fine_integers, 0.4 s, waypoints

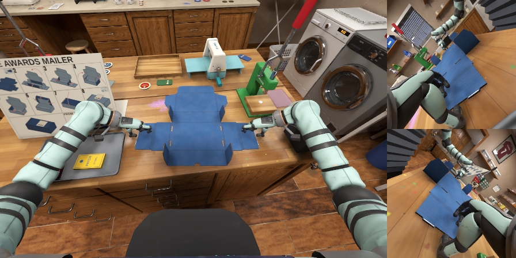R 465 -249 3, 4 20 -98, 18 96 20, 30, tips 13 10 91, 13 69 92, 5 37 63. L 467 213 3, 4 -20 -98, -17 97 -20, 29, tips 13 -11 90, 13 -69 91, 5 -37 62. Base. Head -1 49. Camera 107 -1 532, 59 -1 -80, -1 -100 0
46544,-24936,343,2809,30922,3113,2975,1305,1048,9074,1285,6893,9151,518,3673,6254,46735,21334,313,-2646,30916,-3125,2900,1259,-1103,9049,1316,-6852,9136,537,-3674,6228,0,0,0,-90,8592

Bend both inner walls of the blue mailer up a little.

46292,-24100,285,2820,30938,3173,3028,1303,1000,9090,1282,6905,9154,519,3673,6264,46502,20338,285,-2643,30934,-3196,3079,1344,-900,9050,1230,-6802,9092,538,-3613,6267,5,-2,0,-112,8577
